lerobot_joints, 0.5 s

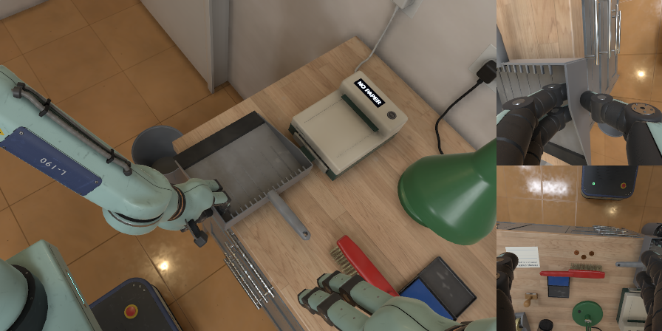R joints -30 11 -14 76 -59 123 -119, 498 -245 1284, 0 0 -100, 0 100 0, 152, tips 0 -92 177, 15 90 178, -15 90 178. L joints -15 21 13 135 -88 38 82, 505 94 949, 43 0 -90, -90 1 -43, 0, tips 0 12 175, 15 -9 177, -15 -9 177. Torso joints 484. Camera 378 -131 1737, 29 30 -91, 80 -59 6
{"right_j1.pos": -29.6, "right_j2.pos": 10.5, "right_j3.pos": -14.3, "right_j4.pos": 76.1, "right_j5.pos": -59.4, "right_j6.pos": 122.7, "right_j7.pos": -118.8, "right_grip.pos": 100, "right_thumb_x.pos": 0.0, "right_thumb_y.pos": -91.8, "right_thumb_z.pos": 176.7, "right_index_x.pos": 15.2, "right_index_y.pos": 90.2, "right_index_z.pos": 178.2, "right_middle_x.pos": -15.2, "right_middle_y.pos": 90.2, "right_middle_z.pos": 178.2, "left_j1.pos": -15.1, "left_j2.pos": 20.9, "left_j3.pos": 12.6, "left_j4.pos": 134.6, "left_j5.pos": -87.6, "left_j6.pos": 38.3, "left_j7.pos": 82.0, "left_grip.pos": 0, "left_thumb_x.pos": 0.0, "left_thumb_y.pos": 12.1, "left_thumb_z.pos": 175.1, "left_index_x.pos": 15.2, "left_index_y.pos": -8.6, "left_index_z.pos": 177.4, "left_middle_x.pos": -15.2, "left_middle_y.pos": -8.5, "left_middle_z.pos": 177.2, "t1.pos": 484.2}

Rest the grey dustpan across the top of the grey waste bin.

{"right_j1.pos": -29.6, "right_j2.pos": 10.6, "right_j3.pos": -14.3, "right_j4.pos": 76.0, "right_j5.pos": -59.3, "right_j6.pos": 122.6, "right_j7.pos": -118.8, "right_grip.pos": 100, "right_thumb_x.pos": 0.0, "right_thumb_y.pos": -91.7, "right_thumb_z.pos": 176.7, "right_index_x.pos": 15.2, "right_index_y.pos": 90.1, "right_index_z.pos": 178.2, "right_middle_x.pos": -15.2, "right_middle_y.pos": 90.1, "right_middle_z.pos": 178.2, "left_j1.pos": -19.6, "left_j2.pos": 14.2, "left_j3.pos": 12.2, "left_j4.pos": 138.8, "left_j5.pos": -97.1, "left_j6.pos": 40.9, "left_j7.pos": 91.3, "left_grip.pos": 0, "left_thumb_x.pos": 0.0, "left_thumb_y.pos": -9.3, "left_thumb_z.pos": 164.6, "left_index_x.pos": 15.2, "left_index_y.pos": 9.9, "left_index_z.pos": 169.0, "left_middle_x.pos": -15.2, "left_middle_y.pos": 10.1, "left_middle_z.pos": 168.7, "t1.pos": 484.2}
